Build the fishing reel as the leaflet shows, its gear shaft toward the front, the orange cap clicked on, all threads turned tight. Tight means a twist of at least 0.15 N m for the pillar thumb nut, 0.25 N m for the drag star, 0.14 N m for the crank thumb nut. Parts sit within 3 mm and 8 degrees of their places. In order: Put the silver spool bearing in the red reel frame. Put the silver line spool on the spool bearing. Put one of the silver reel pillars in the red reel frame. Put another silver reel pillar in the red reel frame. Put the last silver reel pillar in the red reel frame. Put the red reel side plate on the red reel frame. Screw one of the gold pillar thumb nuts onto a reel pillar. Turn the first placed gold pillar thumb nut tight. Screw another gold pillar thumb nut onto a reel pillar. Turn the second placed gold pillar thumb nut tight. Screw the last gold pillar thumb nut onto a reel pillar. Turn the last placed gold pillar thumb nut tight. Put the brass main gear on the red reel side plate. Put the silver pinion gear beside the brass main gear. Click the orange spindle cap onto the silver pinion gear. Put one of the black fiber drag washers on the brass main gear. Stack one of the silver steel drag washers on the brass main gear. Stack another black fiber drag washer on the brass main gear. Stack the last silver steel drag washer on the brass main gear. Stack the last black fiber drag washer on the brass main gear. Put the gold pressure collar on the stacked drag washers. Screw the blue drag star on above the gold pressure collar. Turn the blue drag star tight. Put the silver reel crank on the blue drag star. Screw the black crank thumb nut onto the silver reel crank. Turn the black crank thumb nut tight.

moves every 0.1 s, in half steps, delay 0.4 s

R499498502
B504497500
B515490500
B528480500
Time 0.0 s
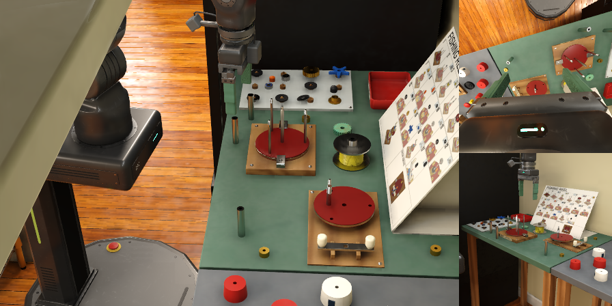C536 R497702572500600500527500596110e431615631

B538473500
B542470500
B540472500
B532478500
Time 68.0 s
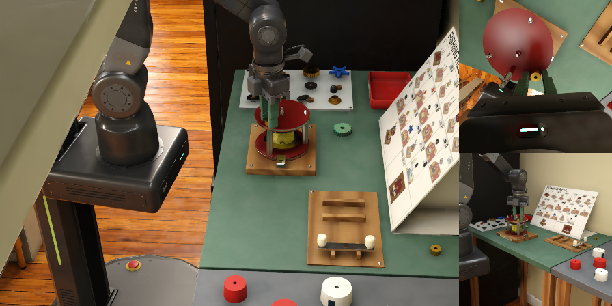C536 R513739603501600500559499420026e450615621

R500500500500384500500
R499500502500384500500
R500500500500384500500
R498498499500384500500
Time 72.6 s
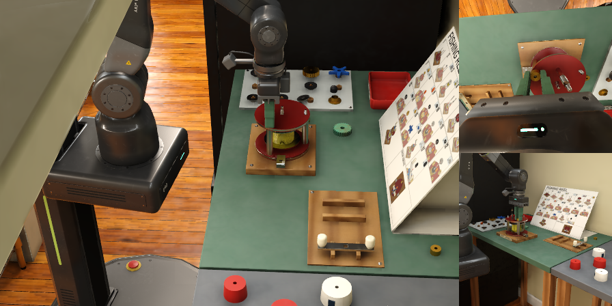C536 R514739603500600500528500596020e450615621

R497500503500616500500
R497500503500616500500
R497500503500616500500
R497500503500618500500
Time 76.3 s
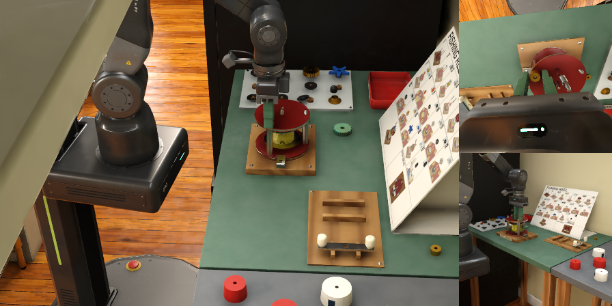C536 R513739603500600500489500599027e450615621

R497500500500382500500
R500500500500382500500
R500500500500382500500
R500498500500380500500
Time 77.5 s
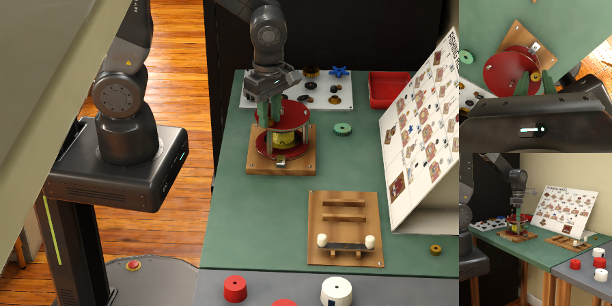C536 R514739603500600500424500435027e450615621

R498500499
R498500499
hold
hold
R500500500500526500500
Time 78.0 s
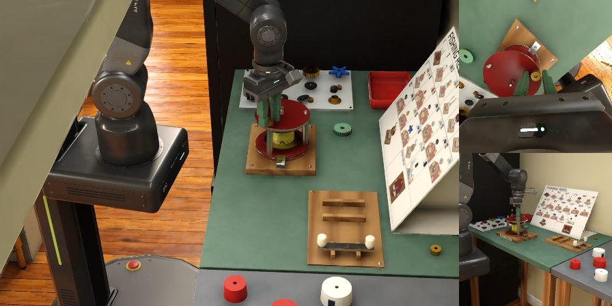C536 R513739603500600500424500435019e450615621

R500500500500572500500
R500500500500606500500
R500500500500618500500
R498500499500618500500
R498500499500618500500
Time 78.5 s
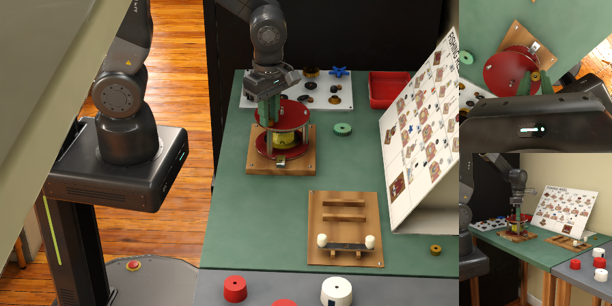C536 R513739603500600500415500447019e450615621

R498500499500620500500
R497500500500620500500
R497500500500618500500
R497500500500618500500
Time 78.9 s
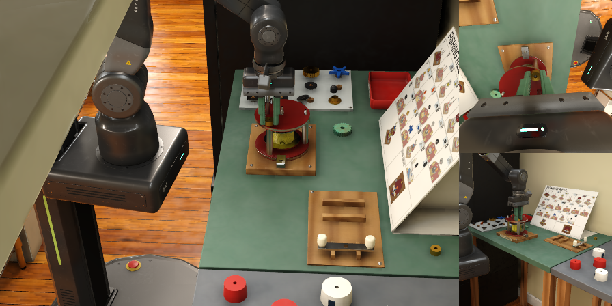C536 R514739603500600500404500528019e450615621

R497500500500618500500
R497500500499618502500
R497500500499618502500
R496500502500618500500
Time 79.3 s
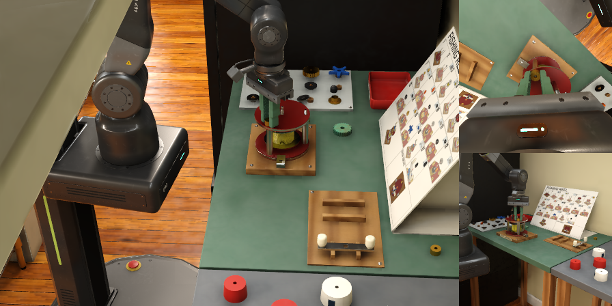C536 R514739603500600500460500592019e450615621

R496500502500620500500
R496500502500620500500
R497500503499618502500
R497500503499618502500
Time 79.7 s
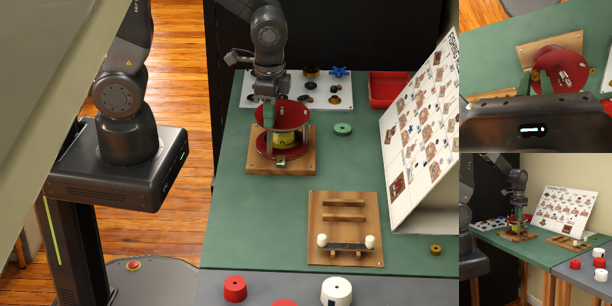C536 R514739603500600500544500590019e451615621

R497500503500618500500
R497500503500618500500
R499500502500618500500
R499500502500620500500
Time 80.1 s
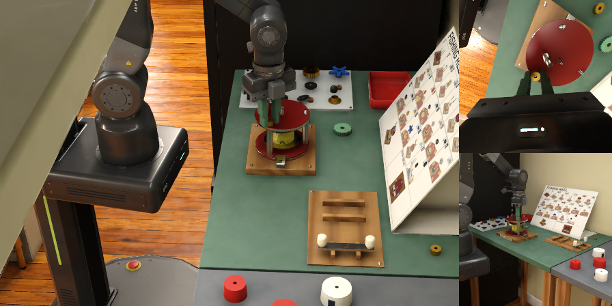C536 R514739603500600500597500523019e451615621

R500500503500620500500
R500500503500618500500
R500500503500592500500
R500500503500546500500
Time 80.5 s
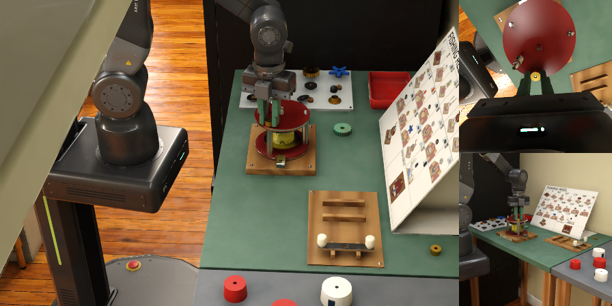C536 R513739603500600500581500441018e451615621

hold
hold
R500500503500500500510
R500500503500500500508
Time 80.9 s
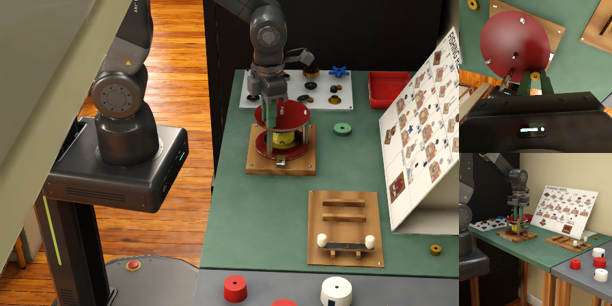C536 R513739603500600500520500402018e451615621

hold
hold
hold
R500500500
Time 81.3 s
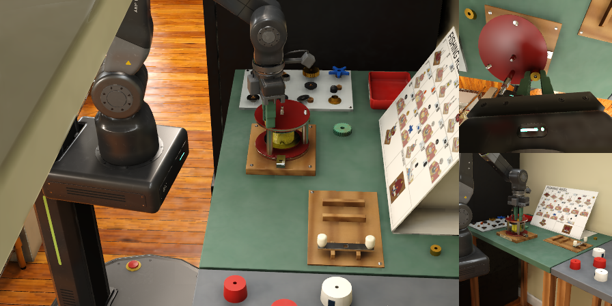C536 R513739603500600500518500402018e451615621

R498500499500490500500
R498500499500450500500
R498500499500406500500
R500500500500384500500
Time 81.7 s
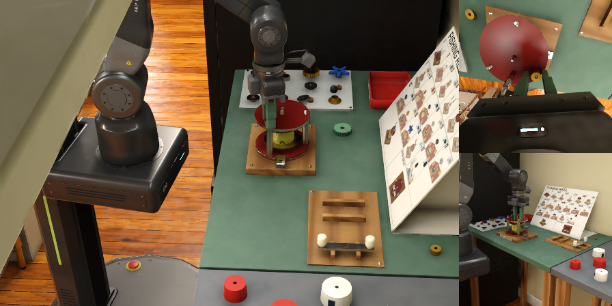C536 R514739603500600500518500402026e451615621

R500498500500380500500
R497498500500378500500
R497500500500378500500
R500500500502378501500
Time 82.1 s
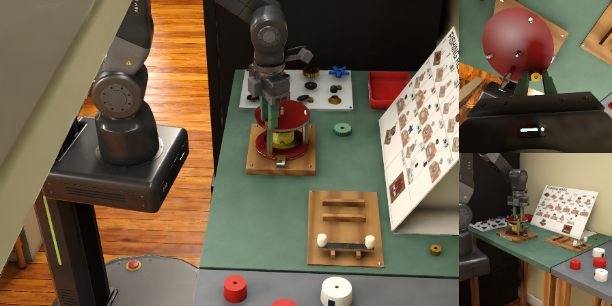C536 R514739603500600500560500420026e451615621

R500500500502380501500
R498500499500380500500
R498498499500378500500
R500498500500378500500
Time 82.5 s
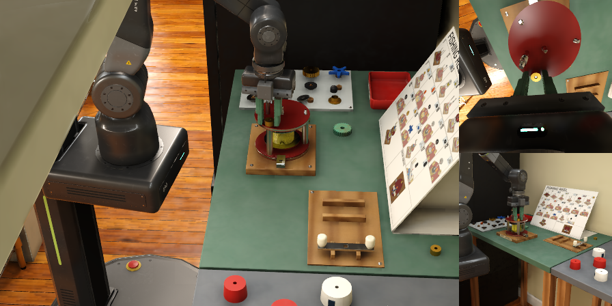C536 R513739603500600499600500496026e451615621

R500500500502380501500
R497500500502380501500
R497500500500378500500
R499498502501378498500
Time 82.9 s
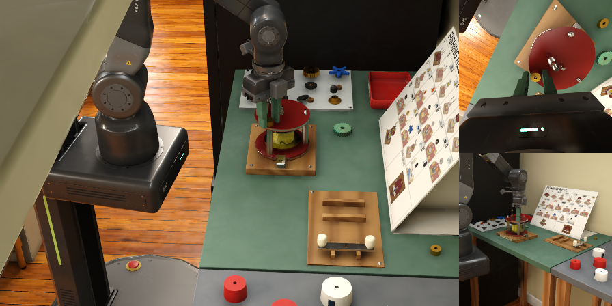C536 R514739603500600499566500576026e451615621

R500498500500380500500
R500500500500380500500
R500500500500378500500
R498500499500378500500
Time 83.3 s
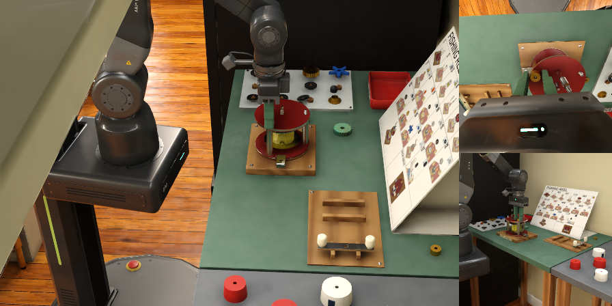C536 R513739603500600500483500598026e450615621

R498500499500380500500
R499500502500380500500
R499498502500378500500
R498498499500378500500
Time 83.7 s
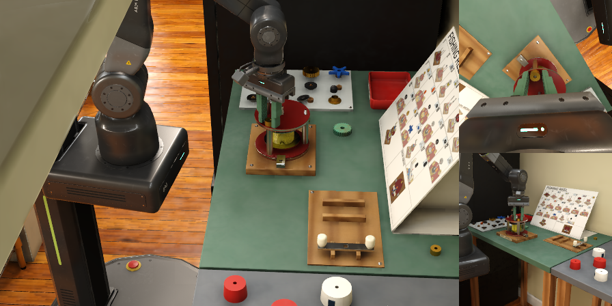C536 R514739603500600500413500549026e451615621

R498500499500388500500
R500500500500430500500
R499500502500472500500
hold
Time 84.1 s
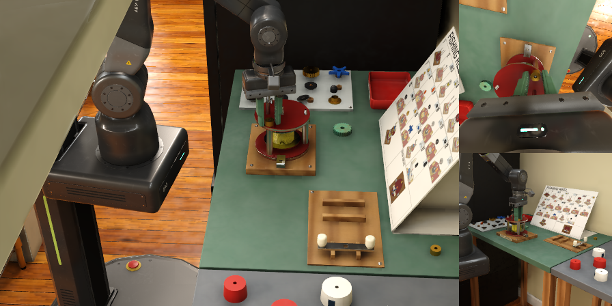C536 R513739603500600500407500463026e451615621

hold
R500498500500502500473
hold
hold
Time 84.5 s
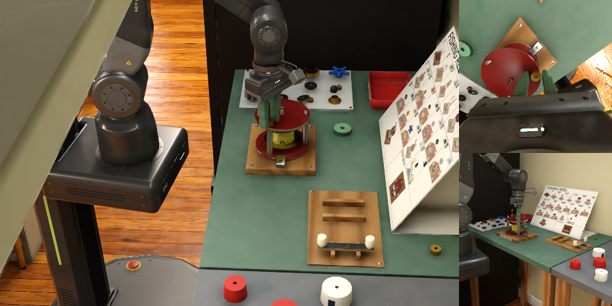C536 R513739603500600500432500427026e451615621

hold
hold
R500500500
R500500500501508498500
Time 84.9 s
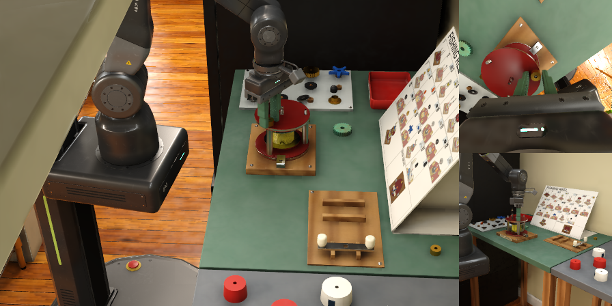C536 R514739603500600500431500427026e451615621

R500500500501550498500
R500500500500594500500
R500500500500616500500
R500500500500620500500
R498500499500620500500
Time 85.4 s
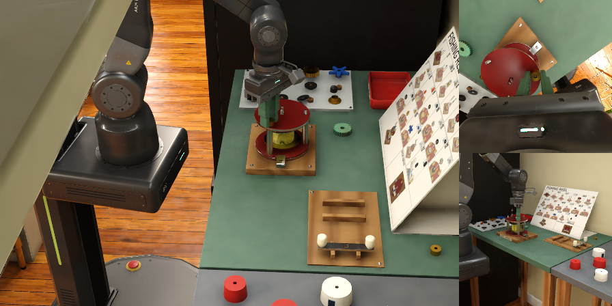C536 R513739603500600500427500432019e451615621

R498500499500620500500
R497500500500622500500
R497500500499622502500
R497500500499620502500
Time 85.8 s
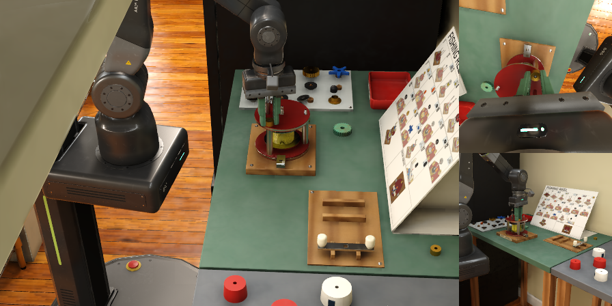C536 R514739603500600500400500509019e451615621

R497500500500620500500
R497500500500622500500
R497500500500622500500
R497500500500622500500
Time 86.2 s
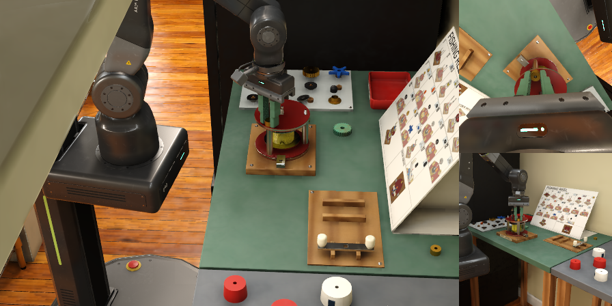C536 R514739603500600500444500583019e451615621

R497500500500620500500
R499500502500620500500
R499500502500622500500
R499500502500622500500
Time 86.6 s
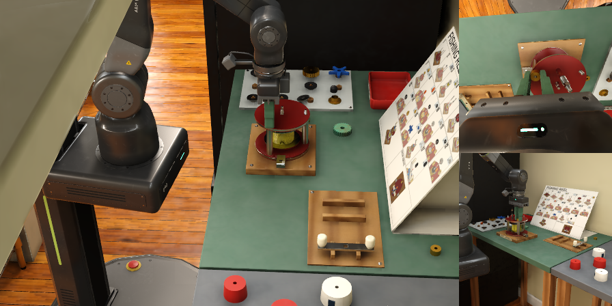C536 R514739603500600500529500596019e451615621

R499500502500620500500
R499500502500620500500
R499500502500622500500
R499500502500622500500
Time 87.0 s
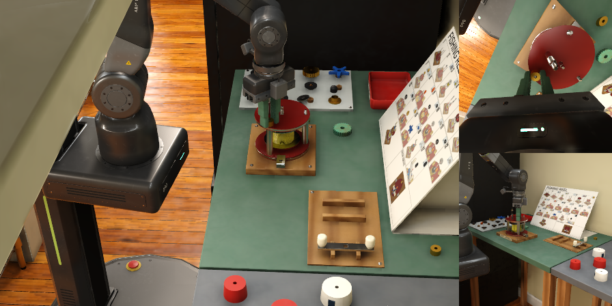C536 R514739603500600500593500537019e451615621

R499500502500622500500
R499500502500622500500
R499500502500612500500
R499500502500572500500
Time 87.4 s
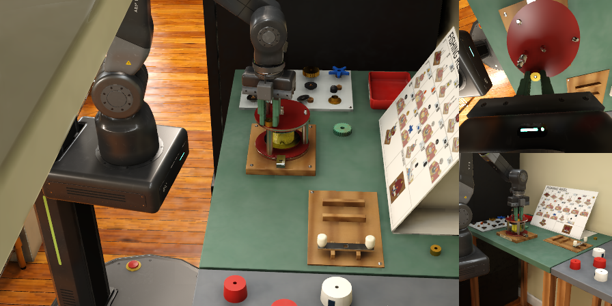C536 R514739603500600500587500451019e451615621

hold
hold
hold
R499500502500500500510
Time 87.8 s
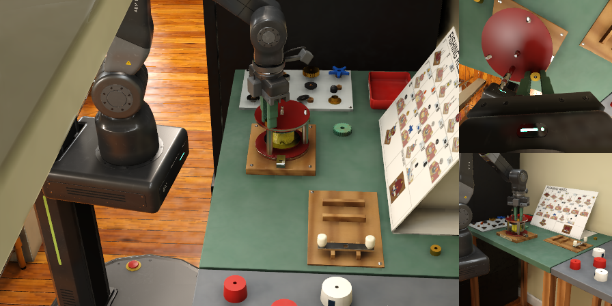C536 R513739603500600500524500403019e451615621

R499500502500500500508
hold
hold
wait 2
R500500500500474500500
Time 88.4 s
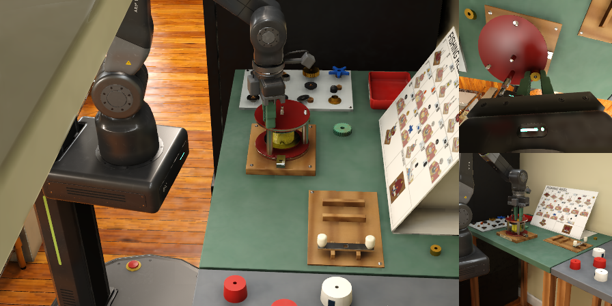C536 R513739603500600500518500402026e451615621

R500500500500428500500
R500498500500396500500
R498498499500386500500
R498500499500384500500
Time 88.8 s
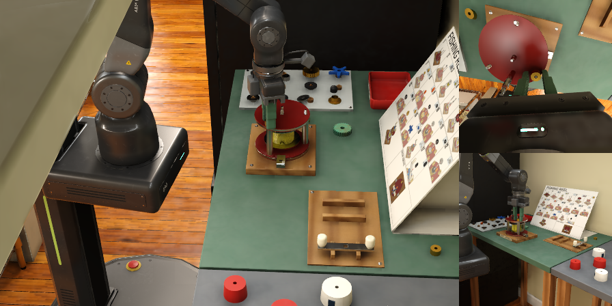C536 R513739603500600500520500402027e451615621

R498500499500382500500
R499500502500382500500
R499498502500384500500
R500498500500384500500
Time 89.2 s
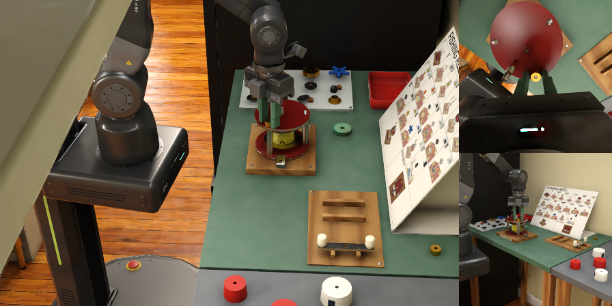C536 R513739603500600500581500442027e451615621

R498500499502382501500
R498500499502382501500
R500500500500384500500
R500500500500384500500
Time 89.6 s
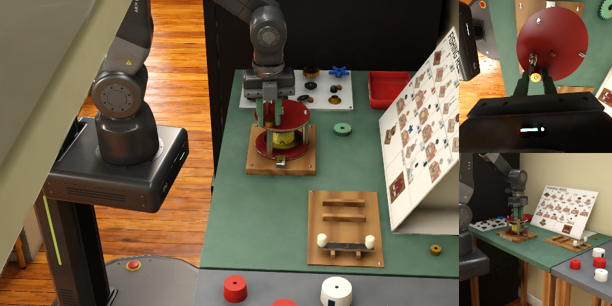C536 R513739603500600500597500524027e451615621

R499500502500384500500
R500498500500384500500
R498498499500382500500
R498500499500382500500
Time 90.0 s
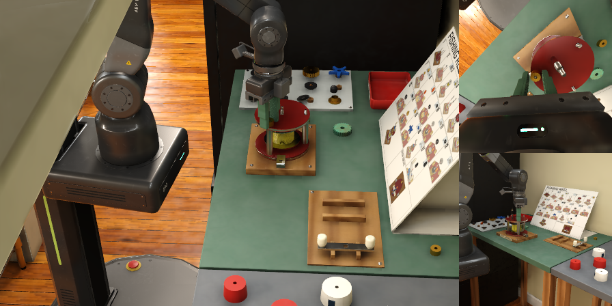C536 R514739603500600500546500589027e451615621

R499500502500384500500
R499500502500384500500
R498498499500382500500
R498498499500382500500
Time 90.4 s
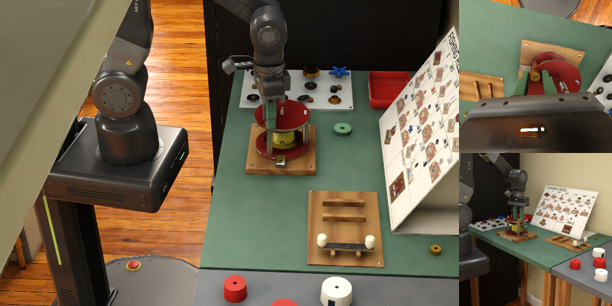C536 R514739603500600500462500592027e451615621

R500500500500384500500
R499500502500384500500
R499500502500384500500
R498498499500408500500
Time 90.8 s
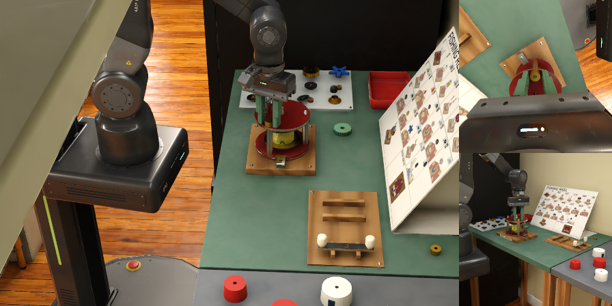C536 R514739603500600500405500531027e451615621

R498500499500454500500
hold
hold
hold
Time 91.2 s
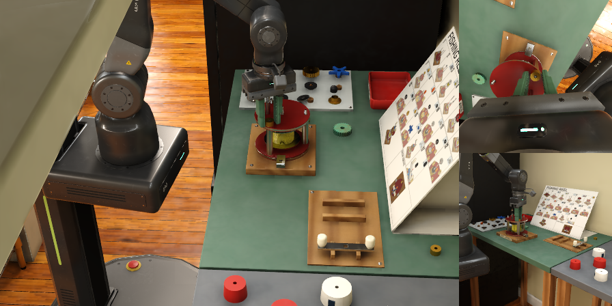C536 R513739603500600500413500451027e451615621

R500498500500500500473
hold
hold
hold
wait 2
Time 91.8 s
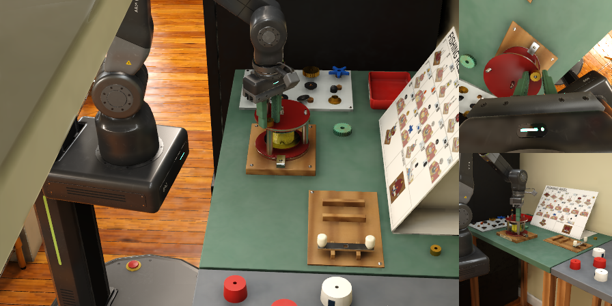C536 R514739603500600500419500441027e451615621

R499500502500526500500
R499500502500574500500
R499500502500608500500
R499500502500618500500
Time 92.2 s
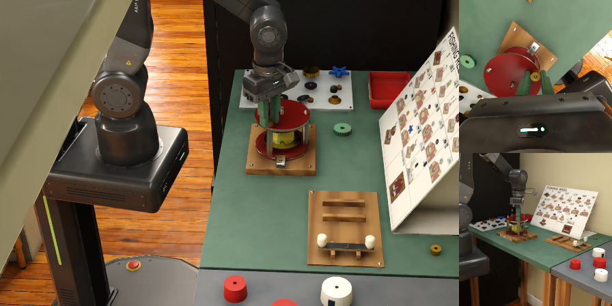C536 R514739603500600500419500441020e451615621

R499500502500620500500
R499500502500622500500
R497500500500620500500
R497500500498620499500
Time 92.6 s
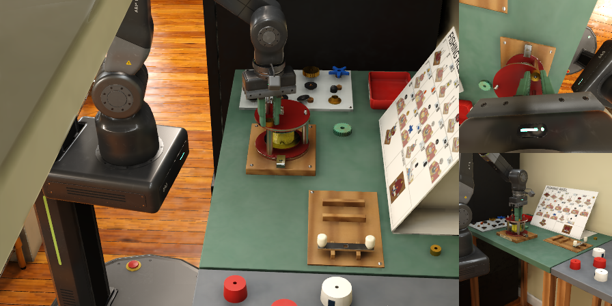C536 R514739603500600500400500504020e451615621

R497500500498620499500
R497500500500620500500
R497500500500620500500
R499500502500622500500
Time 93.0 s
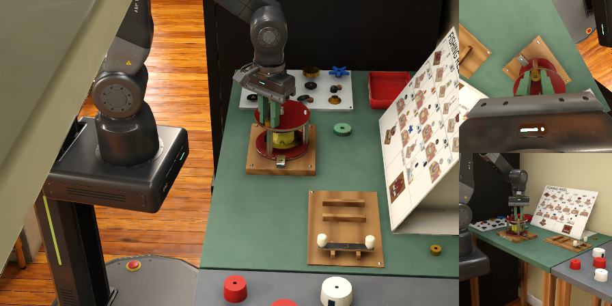C536 R514739603500600500440500580020e451615621

R499500502500622500500
R499500502500620500500
R499500502500620500500
R499500502500620500500
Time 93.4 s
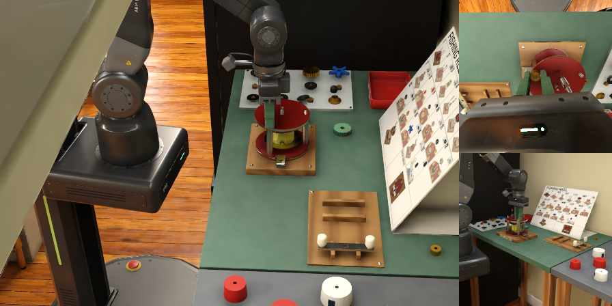C536 R514739603500600500524500597020e451615621

R499500502500620500500
R499500502500622500500
R499500502500622500500
R499500502500620500500
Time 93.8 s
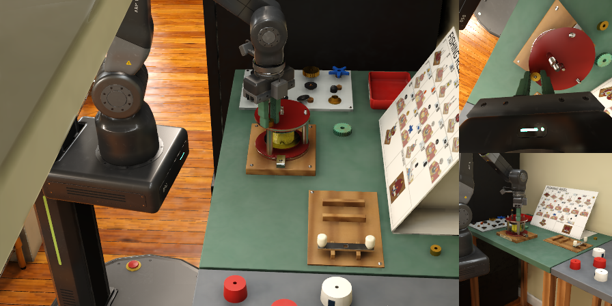C536 R514739603500600500590500543020e451615621

R499500502500620500500
R497500500500622500500
R497500500500596500500
R497500500500550500500
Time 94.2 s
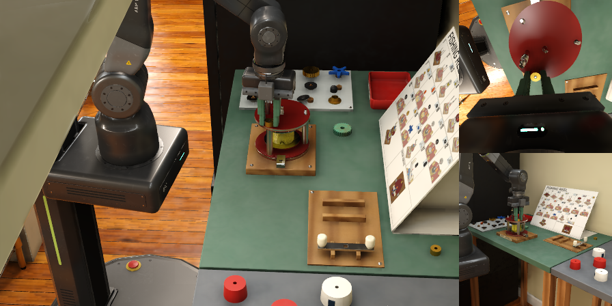C536 R514739603500600500590500457019e451615621

hold
hold
R497500500500500500510
R497500500500500500507
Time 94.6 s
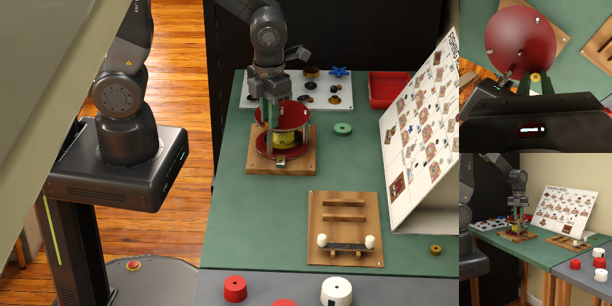C536 R514739603500600500546500411020e451615621

hold
hold
hold
hold
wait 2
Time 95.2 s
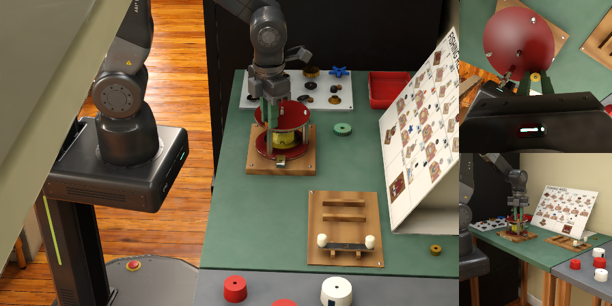C536 R513739603500600500546500411030e451615621

R505476491500500500508
R514458481501500498500
R534470452502498494500
R552494426505494491500
R562508411505494491500
R564510409506494490500
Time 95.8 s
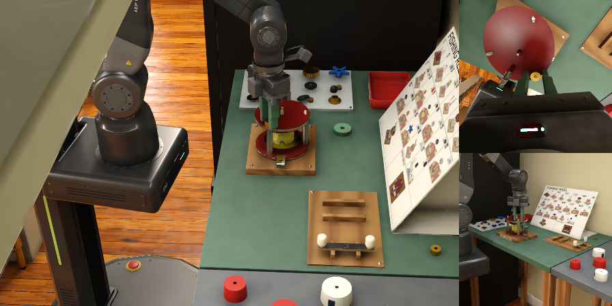C536 R514736602500600500546500411027e448614620

R562510411505494488500
R561510412505494488500
R561512412504496490500
R562512411504496490500
